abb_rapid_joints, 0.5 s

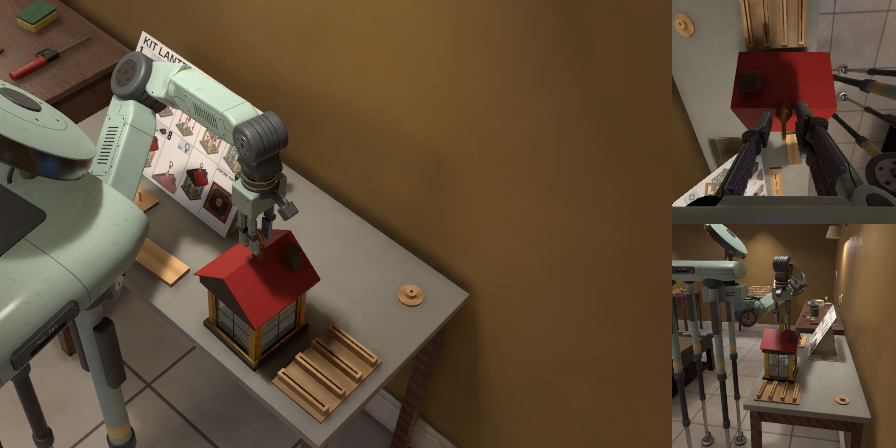R joints -26 114 53 121 49 105 -8, 439 -215 296, 0 0 -100, -98 19 0, 30. Torso joints 619. Base. Camera -388 -799 1504, 58 30 -75, 54 -84 8
MoveAbsJ [-26.2,114.2,52.6,121.1,48.6,105.2,-8.2], vmax, fine, tool0;
g_MoveTo 30.0;
Set_torso [618.5];
Set_base [0.0,0.0,0.0];

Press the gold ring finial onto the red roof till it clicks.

MoveAbsJ [-27.3,117.4,46.7,114.7,43.8,111.0,-6.8], vmax, fine, tool0;
g_MoveTo 70.0;
Set_base [-0.1,-0.2,0.0];
